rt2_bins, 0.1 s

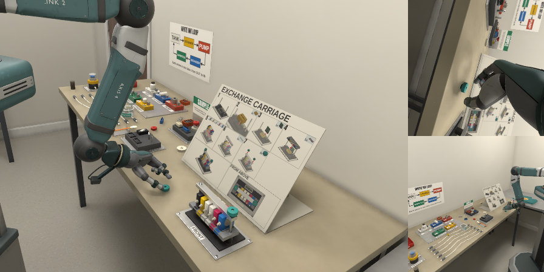R 278 -353 29, -11 -80 -59, 99 -14 0, 28, tips 15 17 124, 15 76 125, 6 44 74. Base. Camera -479 -528 541, 90 8 -42, 12 -99 7

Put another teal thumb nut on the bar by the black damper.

0 128 128 126 128 128 128 185 128 130 128 128 126 128 128 128 128 128 128 128
